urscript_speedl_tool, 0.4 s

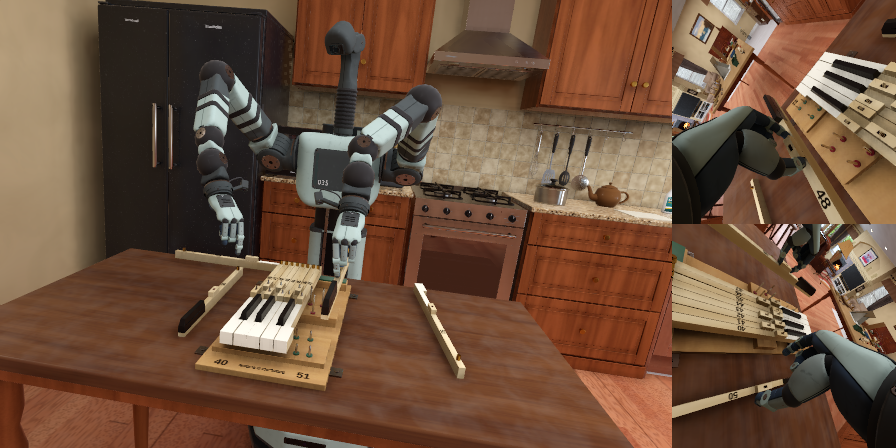R -215 283 898, 1 100 0, 60 0 -80, 43, tips 12 1 104, 13 77 105, 6 36 62, -8 33 56. L 33 273 778, 0 100 1, 14 -1 99, 19, tips 12 -16 104, 13 -59 105, 6 -37 59, -8 -30 54. Base. Camera 410, 2 23 97, 100 -10 0

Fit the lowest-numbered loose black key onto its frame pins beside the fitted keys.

speedl(in_tool([-0.001, -0.001, 0.000, 0.00, 0.00, 0.00]), a=5) # right
rq_move(121) # right
set_thumb([0.000, 0.000, 0.000]) # right
set_index([0.000, 0.000, 0.000]) # right
set_middle([0.000, 0.000, 0.000]) # right
set_ring([0.000, 0.000, 0.000]) # right
speedl(in_tool([0.129, 0.078, 0.017, -0.04, -0.01, -0.02]), a=5) # left
rq_move(241) # left
set_thumb([0.000, 0.000, 0.000]) # left
set_index([0.000, 0.000, 0.000]) # left
set_middle([0.000, 0.000, 0.000]) # left
set_ring([0.000, 0.000, 0.000]) # left
set_base([0.000, 0.000, 0.000])
